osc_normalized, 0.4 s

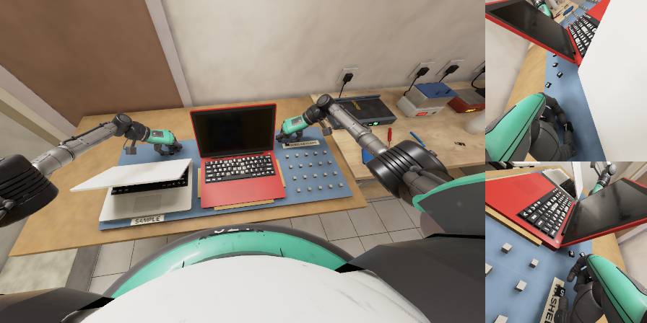R 517 -261 876, 2 -1 -100, 10 100 -1, 15, tips 17 26 107, 17 68 108, 6 44 72, -10 40 64, -21 39 58. L 526 252 861, 0 1 -100, -25 97 1, 5, tips 18 -32 106, 19 -60 108, 7 -44 69, -10 -40 61, -21 -39 55. Base. Head -7 58. Camera 71 -8 1464, 53 -6 -85, -11 -99 0

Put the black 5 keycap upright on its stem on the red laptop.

[-0.001, -0.012, 0.074, -0.034, -0.120, -0.498, 0.69, 0.000, 0.000, 0.000, 0.000, 0.000, 0.000, 0.000, 0.000, 0.000, 0.001, -0.001, 0.009, 0.000, 0.000, 0.000, 0.004, -0.017, 0.070, -0.001, 0.001, 0.069, 1.00, 0.000, 0.000, 0.000, 0.000, 0.000, 0.000, 0.000, -0.001, -0.026, 0.001, -0.002, -0.014, -0.001, -0.007, -0.008, 0.000, 0.000, 0.000, 0.000, 0.000]
